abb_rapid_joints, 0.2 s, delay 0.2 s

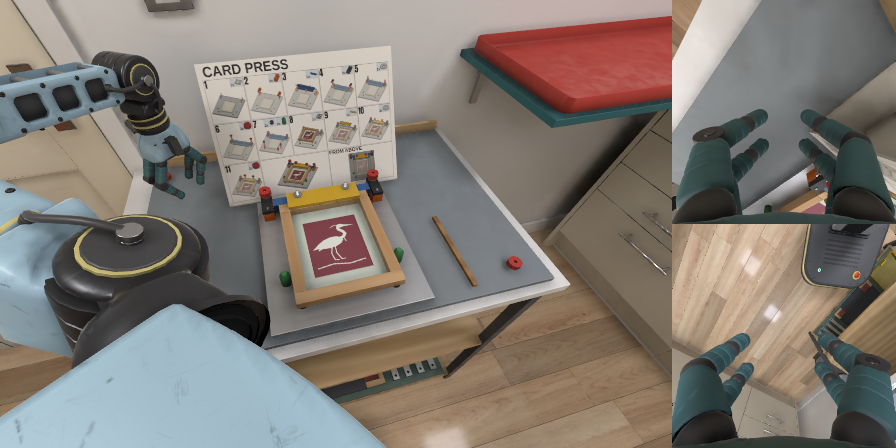R joints 143 91 -133 133 97 -98 -54, 335 -324 153, 0 0 -100, -13 99 1, 70, tips 19 -43 131, 19 43 131, -19 43 131, -19 -43 131. L joints 70 127 -83 101 -79 79 -12, 198 624 102, 1 -2 -100, 97 24 1, 33, tips 19 25 131, 19 -25 130, -19 -25 130, -19 25 131. Torso joints 638. Base. Head 46 50. Camera 104 56 534, 44 47 -77, 72 -69 0
T_ROB_R: MoveAbsJ [143.1,90.6,-132.9,133.0,97.0,-97.7,-54.2], vmax, fine, tool0;
T_ROB_R: g_MoveTo 70.1;
T_ROB_R: Set_thumb [18.6,-43.0,131.3];
T_ROB_R: Set_index [18.6,43.3,131.0];
T_ROB_R: Set_middle [-18.6,43.3,131.0];
T_ROB_R: Set_ring [-18.6,-43.3,131.0];
T_ROB_L: MoveAbsJ [70.1,126.7,-83.2,101.2,-78.8,78.6,-12.3], vmax, fine, tool0;
T_ROB_L: g_MoveTo 33.2;
T_ROB_L: Set_thumb [18.6,24.8,130.7];
T_ROB_L: Set_index [18.6,-24.6,130.1];
T_ROB_L: Set_middle [-18.6,-25.1,130.1];
T_ROB_L: Set_ring [-18.6,25.1,130.5];
Set_torso [637.7];
Set_base [0.0,0.0,0.0];
Set_head [46.5,49.9];

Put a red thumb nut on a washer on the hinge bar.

T_ROB_R: MoveAbsJ [143.1,90.5,-132.9,133.0,97.0,-97.7,-54.1], vmax, fine, tool0;
T_ROB_R: g_MoveTo 69.9;
T_ROB_R: Set_thumb [18.6,-43.2,131.3];
T_ROB_R: Set_index [18.6,42.9,130.7];
T_ROB_R: Set_middle [-18.6,42.9,130.7];
T_ROB_R: Set_ring [-18.6,-42.8,130.7];
T_ROB_L: MoveAbsJ [67.5,110.5,-82.5,65.2,-77.1,81.1,-26.8], vmax, fine, tool0;
T_ROB_L: g_MoveTo 36.5;
T_ROB_L: Set_thumb [18.6,25.6,130.7];
T_ROB_L: Set_index [18.6,-26.6,130.3];
T_ROB_L: Set_middle [-18.6,-27.1,130.3];
T_ROB_L: Set_ring [-18.6,26.6,131.8];
